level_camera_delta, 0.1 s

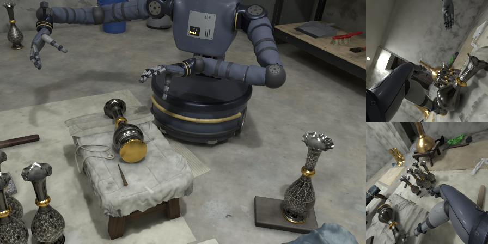R -497 566 1351, 69 54 -49, -68 24 -69, 96, tips 15 -12 123, 21 106 124, 4 106 125, -13 107 122, -28 104 102. L -78 631 1244, -45 62 -65, 76 65 10, 96, tips 15 12 123, 21 -106 124, 4 -106 125, -13 -107 121, -28 -101 104. Camera 1056, 3 53 85, 100 -6 0

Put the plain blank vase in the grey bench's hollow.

R500500500500500500500t500500500i500500500r500500500 L503496501500500500500t500500500i500500500m500500500r500500500l499497498
